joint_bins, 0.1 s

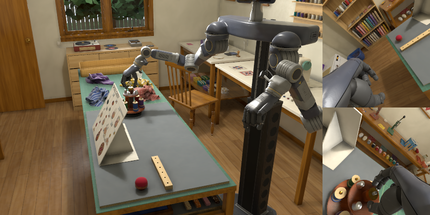R joints 96 59 -64 76 59 -68 -11, 400 -625 197, -1 -1 -100, 93 -36 -1, 35, tips 15 21 124, 24 72 125, 6 71 125, -10 41 64, -21 39 58. L joints 70 52 -42 108 60 -102 -8, 442 357 316, 0 0 -100, -97 26 0, 19, tips 15 -23 124, 15 -70 125, 7 -43 74, -10 -40 66, -21 -39 60. Torso joints 726. Base. Camera 1310 998 841, -53 -75 -39, -81 58 -2

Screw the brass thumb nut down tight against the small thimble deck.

122 133 133 110 150 117 82 94 128 128 128 128 128 128 128 128 128 128 128 128 128 128 130 128 128 128 128 128 128 128 51 128 128 128 128 128 128 128 128 128 128 128 128 128 128 128 128 128 128 128
